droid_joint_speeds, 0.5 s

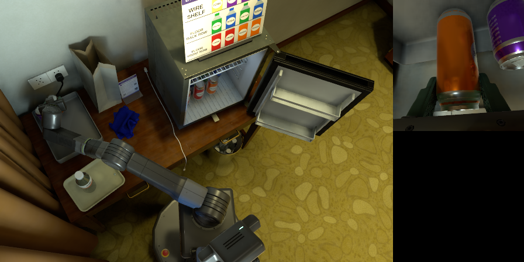R joints -63 80 22 -44 49 65, 609 716 869, 70 23 -67, -32 95 0, 52. Torso joints 399. Base. Camera -166 204 2343, 38 -10 -92, -6 -99 9

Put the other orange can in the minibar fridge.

[-0.01, -0.12, 0.01, 0.05, 0.06, -0.09, 0.58, 0.000, 0.000, 0.000, 0.000]
